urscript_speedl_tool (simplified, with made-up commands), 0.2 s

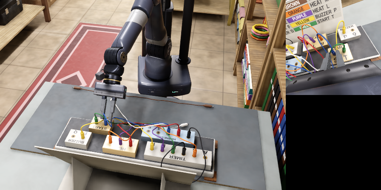R -128 803 838, -14 71 -69, -98 0 20, 19. Base. Camera 1022, 0 64 77, 100 -1 0

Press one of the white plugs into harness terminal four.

speedl(in_tool([0.012, 0.002, -0.143, 0.00, 0.00, 0.00]), a=5)
rq_move(212)
set_base([0.000, 0.000, 0.00])
